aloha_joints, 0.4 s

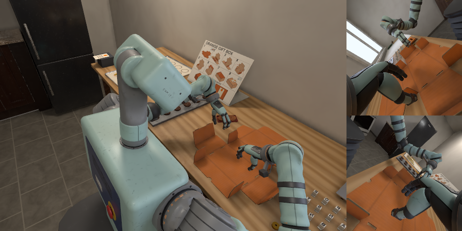R joints 41 35 -22 111 109 -98 0, 432 -73 113, 2 17 -98, 9 98 18, 46, tips 13 11 105, 18 69 105, 4 69 105. L joints 47 34 -13 88 119 -109 -15, 514 145 111, 2 -18 -98, -7 98 -18, 45, tips 13 -10 104, 18 -67 105, 3 -69 105. Torso joints 261. Base. Camera -104 -369 757, 45 66 -61, 82 -57 0
[0.815, 0.599, -0.229, 1.541, 2.081, -1.897, -0.261, 0.56, 0.013, -0.010, 0.104, 0.018, -0.067, 0.105, 0.003, -0.069, 0.105, 0.721, 0.605, -0.377, 1.945, 1.901, -1.717, 0.008, 0.57, 0.013, 0.011, 0.105, 0.018, 0.069, 0.105, 0.004, 0.069, 0.105, 0.261, 0.000, 0.000, 0.000]

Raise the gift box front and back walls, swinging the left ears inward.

[0.917, 0.536, -0.250, 1.371, 2.045, -1.905, -0.324, 0.49, 0.013, -0.015, 0.104, 0.018, -0.063, 0.105, 0.004, -0.067, 0.105, 0.781, 0.470, -0.526, 2.019, 1.712, -1.698, 0.190, 0.49, 0.013, 0.016, 0.105, 0.018, 0.064, 0.106, 0.004, 0.066, 0.105, 0.260, 0.000, 0.000, 0.000]
